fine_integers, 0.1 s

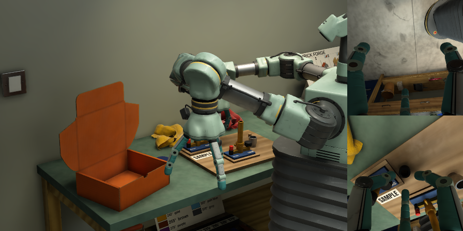R 591 -262 80, 0 0 -100, -100 -7 0, 44, tips 0 -30 147, 26 15 146, -26 15 147. L 183 581 334, 0 0 -100, 0 -100 0, 142, tips 0 82 147, 71 -41 147, -71 -41 147. Base. Camera -419 1669 913, 50 -80 -33, -85 -53 0
59056,-26241,7963,-22936,21456,93,4370,0,-3000,14674,2578,1483,14639,-2562,1526,14686,18301,58127,33430,31409,0,-37,14210,0,8201,14657,7110,-4105,14652,-7109,-4105,14653,0,0,0

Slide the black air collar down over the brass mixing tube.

59067,-26250,7935,-23120,21265,13,4394,0,-2971,14664,2582,1497,14633,-2565,1559,14680,18274,58119,33435,31405,1,-34,14210,0,8201,14657,7110,-4105,14652,-7110,-4105,14652,-1,5,4
